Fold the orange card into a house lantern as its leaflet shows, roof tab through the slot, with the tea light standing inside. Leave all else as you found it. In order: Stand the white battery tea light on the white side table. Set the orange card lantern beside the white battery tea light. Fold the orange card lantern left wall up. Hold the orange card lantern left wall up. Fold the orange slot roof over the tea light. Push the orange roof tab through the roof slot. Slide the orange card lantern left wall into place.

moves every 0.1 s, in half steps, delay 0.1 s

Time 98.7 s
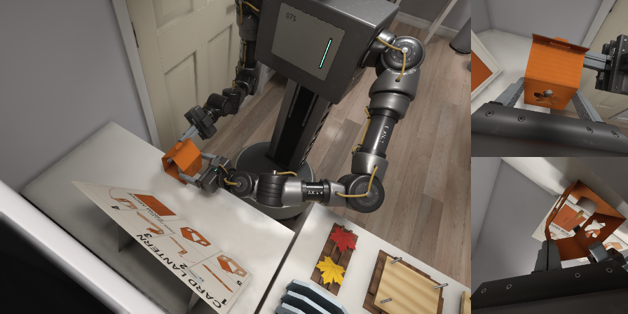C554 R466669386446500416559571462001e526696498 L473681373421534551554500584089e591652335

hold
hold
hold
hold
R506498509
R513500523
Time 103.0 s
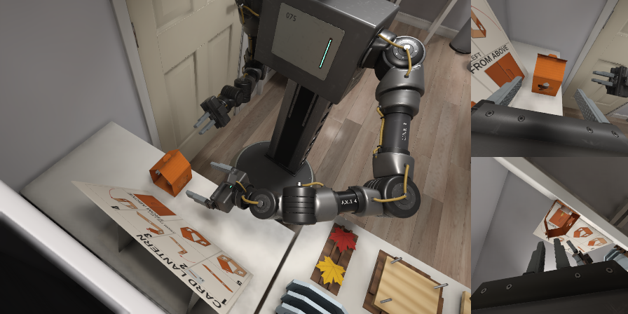C554 R478674404446500416559571462018e537691520 L484664350421534551554500584104e601638325

hold
hold
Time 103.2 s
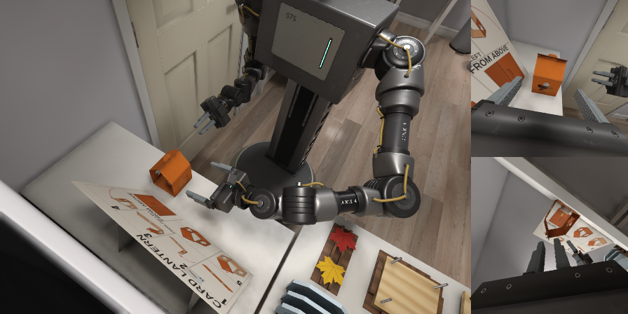C554 R478674404446500416559571462018e537691520 L484664350421534551554500584104e601638325

done
